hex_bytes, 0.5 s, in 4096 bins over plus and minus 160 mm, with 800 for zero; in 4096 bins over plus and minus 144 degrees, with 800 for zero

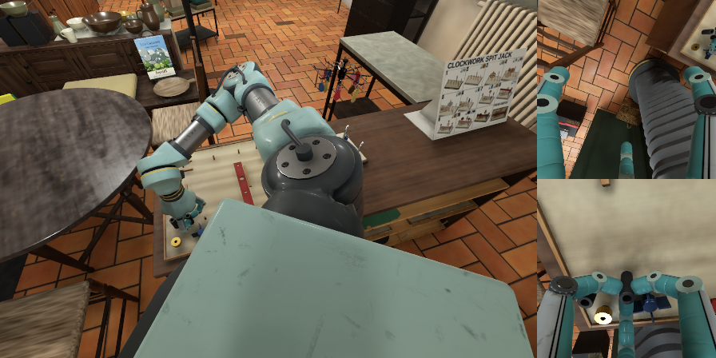R -244 619 307, 0 100 0, 93 0 -36, 11, tips 0 -14 132, 13 7 132, -11 6 132. L -455 278 21, 0 100 0, 32 0 95, 142, tips 0 82 147, 71 -41 147, -71 -41 147. Base. Head -71 53. Camera 653, 0 80 60, 100 0 0

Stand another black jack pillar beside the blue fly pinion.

82881855A7FF7FF7F6FFF800800800800800800800800800800800800800800800000800800800800800800800800800800800800800800
